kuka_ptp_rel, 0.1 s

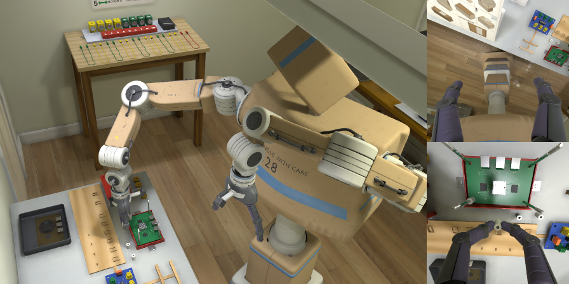R joints 73 62 -110 87 -54 -7 48, 325 -469 893, 1 0 -100, 40 92 0, 7, tips 0 -12 145, 0 11 146. L joints 129 -12 -95 91 -75 38 -74, 284 -21 1233, 0 0 -100, 0 -100 0, 126, tips 0 75 146, 0 -74 147. Torso joints 663. Base. Camera 915 409 2095, -60 -50 -62, -67 74 5

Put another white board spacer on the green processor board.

R: PTP_REL {A1 1.36, A2 2.06, A3 1.09, A4 3.18, A5 -2.49, A6 -0.62, A7 3.38}
R: GRIP(0.0)
